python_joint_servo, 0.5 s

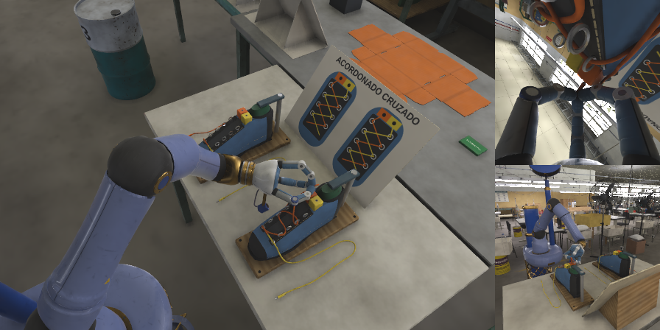R joints -16 40 13 108 -112 86 58, 644 26 195, 73 -68 0, 68 73 2, 0, tips 0 -11 133, 8 5 132, -3 2 133. Torso joints 453. Base. Camera 279 -277 856, 31 53 -79, 86 -50 0
arm.servo_j([-0.272, 0.707, 0.235, 1.885, -1.960, 1.501, 1.017])
arm.gripper.move(0.000)
arm.move_thumb(0.000, -0.011, 0.133)
arm.move_index(0.008, 0.005, 0.132)
arm.move_middle(-0.003, 0.002, 0.133)
torso.move(0.453)
base.move(0.000, 0.000, 0.000)

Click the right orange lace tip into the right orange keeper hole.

arm.servo_j([-0.275, 0.715, 0.235, 1.883, -1.959, 1.505, 1.021])
arm.move_thumb(0.000, -0.007, 0.131)
arm.move_index(0.005, 0.003, 0.130)
arm.move_middle(0.001, -0.001, 0.130)
